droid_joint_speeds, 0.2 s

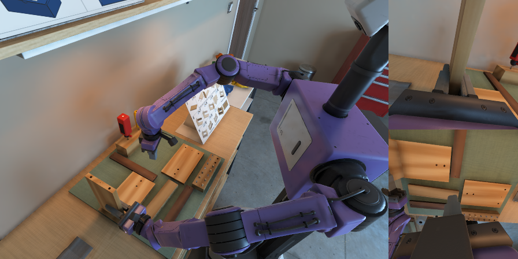R joints 101 2 58 56 -37 -85 78, 593 -14 202, 0 0 -100, -12 -99 0, 0. L joints 82 16 25 60 -66 70 160, 710 168 119, 92 -40 1, -40 -92 0, 20. Torso joints 844. Base. Camera 444 492 874, 0 -72 -70, -99 -8 9

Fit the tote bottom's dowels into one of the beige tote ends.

[-0.12, -0.13, 0.02, -0.32, 0.07, -0.12, -0.10, 1.00, -0.05, -0.03, 0.00, -0.10, 0.01, -0.06, 0.07, 0.99, -0.001, 0.000, 0.000, 0.00]
